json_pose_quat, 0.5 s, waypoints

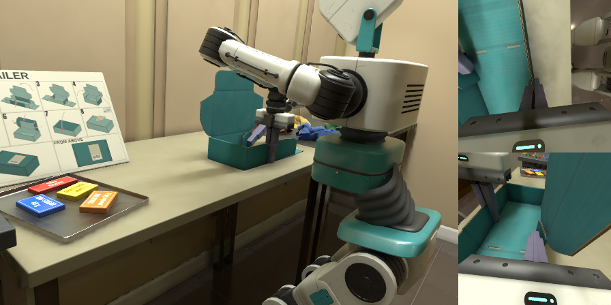R 474 -61 39, -1 85 -53, 100 1 0, 0. L 336 7 15, 1 -1 -100, -100 -1 -1, 3. Base. Camera -286 968 334, 62 -74 -26, -75 -66 8
{"right": {"position": [0.474, -0.061, 0.039], "rotation": [0.346, -0.614, -0.622, -0.340], "gripper": 0.000}, "left": {"position": [0.336, 0.007, 0.015], "rotation": [0.002, -0.712, 0.702, -0.008], "gripper": 0.003}, "base": [0.000, 0.000, 0.000]}

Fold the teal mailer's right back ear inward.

{"right": {"position": [0.432, -0.143, 0.044], "rotation": [0.283, -0.644, -0.652, -0.281]}, "left": {"position": [0.335, 0.008, 0.002], "rotation": [0.001, -0.711, 0.703, -0.002], "gripper": 0.000}}
